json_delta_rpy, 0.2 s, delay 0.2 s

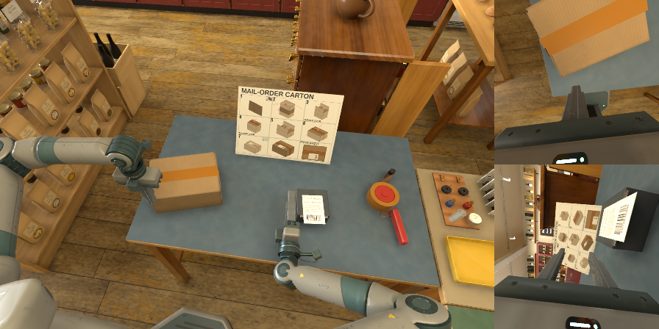R 612 -322 142, 99 10 -9, -9 -1 -100, 60. L 499 141 177, -4 -1 -100, 9 -100 0, 0. Base. Camera 138 -285 1029, 55 13 -82, 21 -98 -2

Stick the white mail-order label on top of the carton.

{"right": {"position": {"x": 0.1, "y": -0.3, "z": -0.2}}, "base": {"forward": -2.8, "left": 6.5, "turn_left": -4.0}}
